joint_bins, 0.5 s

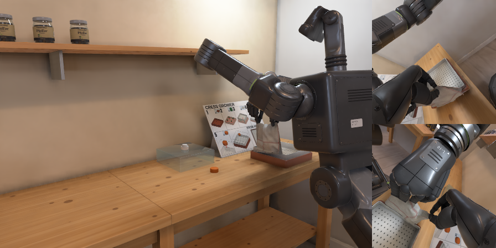R joints 94 26 -72 83 111 -80 -50, 500 -25 904, 0 0 -100, -29 96 0, 0, tips 15 39 123, 17 52 125, 7 45 63, -10 43 56, -22 42 51. L joints 132 22 -117 115 106 -30 8, 407 -47 904, 3 1 -100, -23 97 0, 0, tips 15 -39 123, 16 -55 124, 6 -45 62, -10 -43 56, -22 -42 51. Torso joints 182. Base. Camera -650 854 1156, 90 -39 -18, -40 -92 -2

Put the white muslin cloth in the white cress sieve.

117 145 122 127 118 124 106 0 128 128 128 128 128 128 128 128 128 128 128 128 128 128 128 112 93 114 106 91 161 164 0 128 128 128 128 128 128 128 128 128 128 128 128 128 128 128 128 128 128 128
